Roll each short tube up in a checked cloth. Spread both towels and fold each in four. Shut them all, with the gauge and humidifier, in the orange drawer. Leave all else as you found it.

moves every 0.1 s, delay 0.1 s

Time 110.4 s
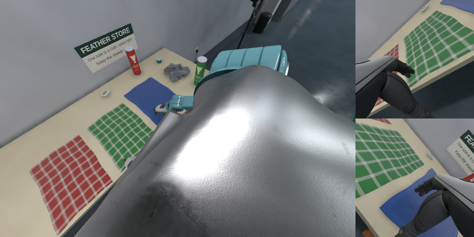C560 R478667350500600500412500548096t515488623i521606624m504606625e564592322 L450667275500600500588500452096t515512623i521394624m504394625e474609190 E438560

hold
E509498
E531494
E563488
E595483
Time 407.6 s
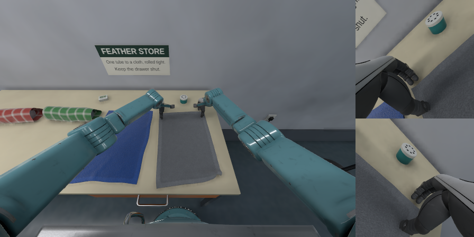C549 R539637386501600495493505600052t515513624i521580625m504580625e563575296 L476637382500600494507494400051t515487625i521420626m504420625e441573298 E500549

hold
R500501500
R500502500 L500502500
R500502500 L500503500
R500502500 L500504500
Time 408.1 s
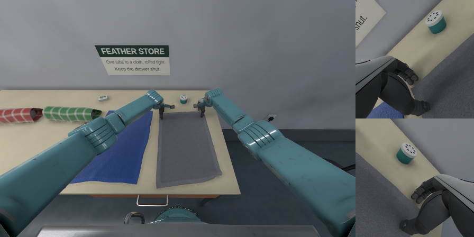C549 R539638386501600495493505600052t515513624i521580625m504580625e563575296 L476638382500600494507494400051t515487625i521420626m504420625e442573298 E500549

R500502500 L500504500
R500503500500500501500 L500504499
L500504499
R500504500 Lt500500499
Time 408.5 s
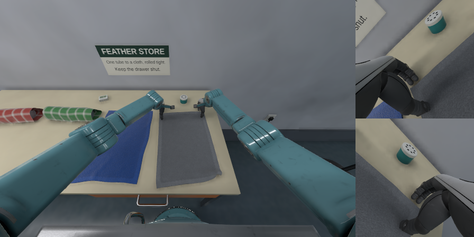C549 R539638386500600495493505600052t515513624i521580625m504580625e562575297 L477638382500600495507495400051t515487625i521420625m504420625e442573298 E500549

Li501499500
R500504499 Lm501500500
hold
Li500498500
Ri501501500 L500504499
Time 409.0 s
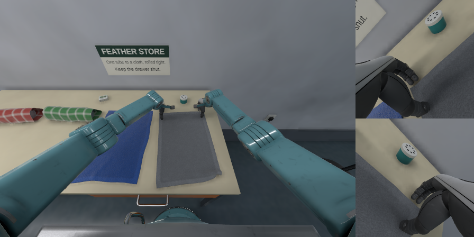C549 R539638386500600496493504600052t515513624i521580625m504580625e563575297 L477638382500600495507495400052t515487624i521420625m505420625e442573298 E500549

Rm500501500 Lm500499500
hold
Rm500501501 Lt500499501
R500505499500500500500 L500504500500500500500
Ri500501501
L499504499i501498500
hold
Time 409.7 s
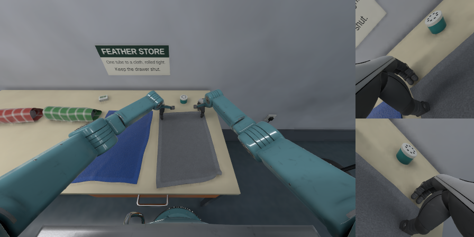C549 R539638387500600496493503600052t515513624i522580625m504580625e563576296 L477638382501600496507496400052t515487625i521420625m505420625e442573298 E500549

Lm499500501
Rm501502500
Lt501500500
L499505500i500501501
R501505499499500499500 Li499501500
Ri500502499 Lt501500500
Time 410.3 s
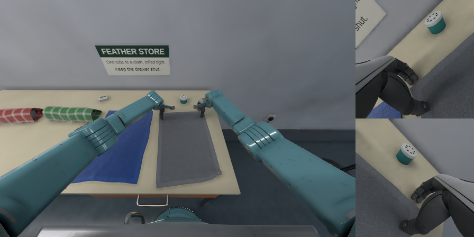C549 R539638387499600497493503600052t515513624i521580626m505581625e563576296 L477638382501600496507496400052t515487625i522419626m504420625e442574298 E500549

Li499501500
R501505499500500500500m499499500 L499505499500500500500i500501500
Lt501500499
R501505499500500500500i500499500 L499504499500500500500
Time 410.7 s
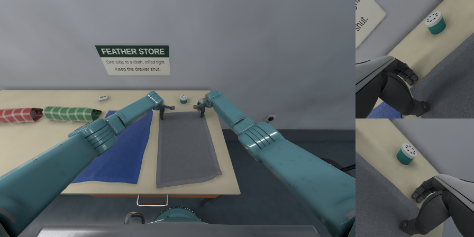C549 R539638386500600497493503600053t515513624i521582625m504581625e563577296 L477638382501600497506497400052t515487625i521419625m504420625e441574298 E500549

hold
L499505499t501500500m500499500
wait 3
R501506499t501501501m500499501 L499505499500499500500m500499501
Lt501500501
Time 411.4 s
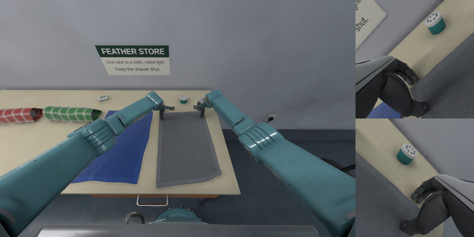C549 R539638386500600497493503600053t515513624i521581625m504581625e563577296 L477638382501600498506498400052t515487624i521420625m504420625e441574298 E500549

L499504500500500501500
R501506499m500499500 L499505500t501500501
Rt501501500
hold
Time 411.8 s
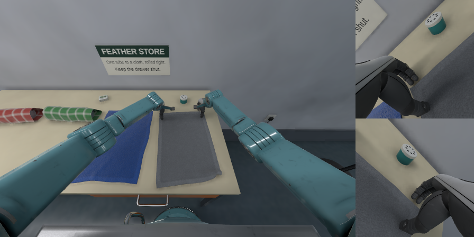C549 R539638387500600497493502600052t515513625i521581625m504580626e563577296 L477638382500600498506498400052t515487625i521420625m504420626e441574298 E500549

Lm500498500
hold
Rt501501499
hold
Rt502501499
hold
R501505499500500500500 Lm501500500
R501506499m501500500 Lt501500500
